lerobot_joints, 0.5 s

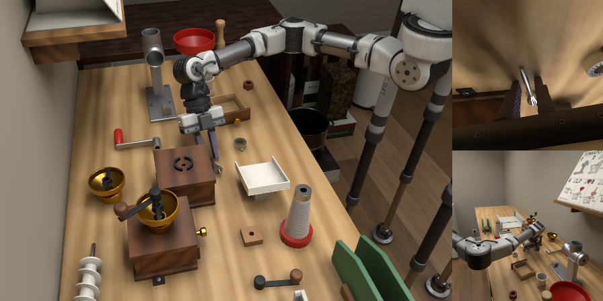R joints 76 84 -88 92 -68 84 107, 720 -166 15, 2 49 -87, -100 4 0, 22. Torso joints 617. Camera 1043 549 714, -35 -67 -66, -89 46 0
{"j1.pos": 76.1, "j2.pos": 83.5, "j3.pos": -87.8, "j4.pos": 92.1, "j5.pos": -68.4, "j6.pos": 83.6, "j7.pos": 106.8, "grip.pos": 20, "t1.pos": 617.4}

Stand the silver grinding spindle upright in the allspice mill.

{"j1.pos": 76.1, "j2.pos": 83.5, "j3.pos": -87.8, "j4.pos": 92.1, "j5.pos": -68.4, "j6.pos": 83.6, "j7.pos": 106.8, "grip.pos": 0, "t1.pos": 617.4}
